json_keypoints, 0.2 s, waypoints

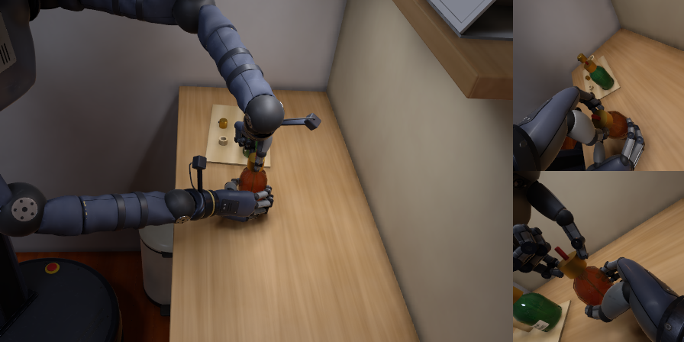R 591 244 60, -1 94 -34, 100 1 0, 59, tips 15 10 124, 21 83 125, 4 84 125, -12 84 121, -28 80 110. L 592 242 150, 0 0 -100, 45 -89 0, 33, tips 15 -23 125, 24 -71 126, 7 -71 127, -10 -40 66, -22 -39 60. Base. Camera 843 -598 865, -21 73 -65, 92 37 11
{"right": {"points": [592.9, 131.6, 101.7, 552.1, 243.8, 60.4, 630.8, 244.8, 60.4], "thumb": [15.3, 9.6, 124.4], "index": [21.3, 82.5, 125.4], "middle": [3.6, 84.2, 125.1], "ring": [-12.1, 84.1, 121.1], "little": [-27.7, 79.5, 109.6]}, "left": {"points": [592.0, 242.5, 270.1, 604.2, 218.4, 150.2, 580.1, 266.0, 150.0], "thumb": [14.9, -22.6, 125.1], "index": [24.0, -71.2, 125.9], "middle": [6.6, -70.8, 126.7], "ring": [-10.0, -40.3, 66.1], "little": [-21.5, -39.1, 59.6]}, "base": [0.0, 0.0, 0.000]}

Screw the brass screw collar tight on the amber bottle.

{"right": {"points": [593.1, 131.7, 101.6, 559.8, 244.0, 60.4, 623.6, 244.8, 60.3], "thumb": [16.8, 48.1, 116.3], "index": [20.0, 61.9, 122.2], "middle": [4.5, 70.7, 122.3], "ring": [-12.2, 78.7, 120.7], "little": [-27.6, 79.4, 109.6]}, "left": {"points": [592.4, 241.5, 269.0, 601.0, 224.7, 149.1, 584.1, 257.8, 149.0], "thumb": [16.4, -36.9, 121.0], "index": [23.0, -63.3, 123.4], "middle": [5.6, -63.0, 123.0], "ring": [-10.0, -40.4, 63.1], "little": [-20.5, -39.1, 56.6]}}
